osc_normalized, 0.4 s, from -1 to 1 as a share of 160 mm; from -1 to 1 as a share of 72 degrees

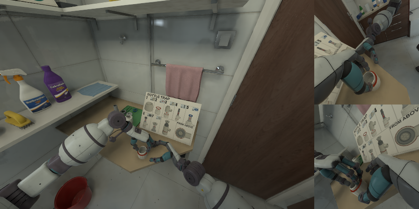R 575 84 45, -3 95 -30, 100 2 -1, 80, tips 22 8 154, 30 109 155, 6 108 155. L 572 154 70, -3 -1 -100, -17 99 -1, 46, tips 21 -26 153, 34 -89 155, 9 -95 155. Base. Camera 212 12 660, 81 11 -57, 14 -99 0

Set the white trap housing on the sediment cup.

[0.000, 0.000, 0.000, 0.000, 0.000, 0.000, -0.31, 0.001, -0.012, 0.000, 0.000, 0.011, 0.000, 0.000, -0.005, 0.000, -0.001, 0.000, 0.057, 0.001, 0.001, 0.011, -0.26, 0.000, 0.057, 0.000, 0.000, -0.055, 0.000, 0.000, -0.027, 0.000, 0.000, 0.000, 0.000]
